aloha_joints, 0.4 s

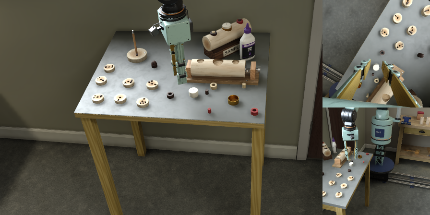R joints 5 53 78 0 49 -30, 955 -76 121, 0 0 -100, 43 -90 0, 46. Torso joints 148. Camera 636 1213 1109, 23 -72 -65, -97 -20 -12
[0.082, 0.930, 1.365, 0.001, 0.850, -0.522, 0.26, 0.148]

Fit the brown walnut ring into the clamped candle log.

[0.085, 1.027, 1.250, 0.002, 0.868, -0.526, 0.26, 0.148]
